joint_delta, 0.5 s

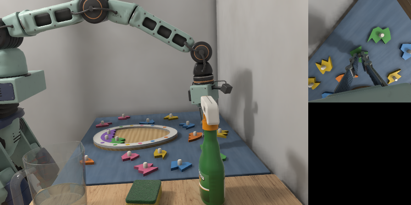R joints 13 75 7 47 -10 55 24, 708 -131 34, 6 -4 -100, -49 -87 0, 12. Torso joints 386. Base. Camera 542 -1088 373, -1 98 -21, 100 -1 -6

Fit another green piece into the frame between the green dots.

R502461501530501508496488 B500500500
